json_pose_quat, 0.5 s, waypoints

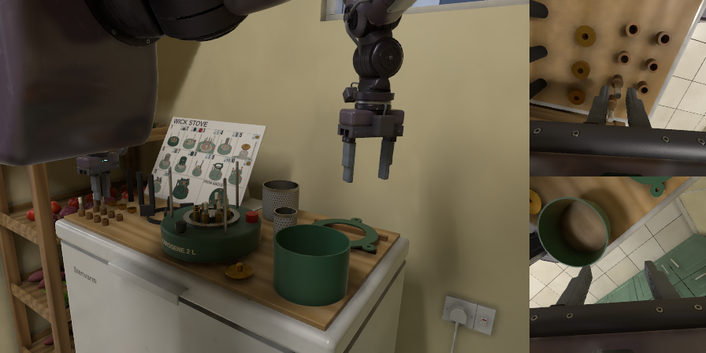R 456 -324 243, 0 0 -100, 74 -68 0, 69. L 471 441 75, 0 0 -100, -100 -5 0, 22. Base. Camera -220 -451 407, 86 44 -25, 46 -89 2
{"right": {"position": [0.456, -0.324, 0.243], "rotation": [0.002, -0.915, -0.403, 0.000], "gripper": 0.069}, "left": {"position": [0.471, 0.441, 0.075], "rotation": [0.000, 0.723, -0.691, -0.002], "gripper": 0.022}, "base": [0.000, 0.000, 0.000]}

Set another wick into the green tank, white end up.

{"left": {"position": [0.471, 0.441, 0.066], "rotation": [0.000, 0.723, -0.691, -0.001]}}
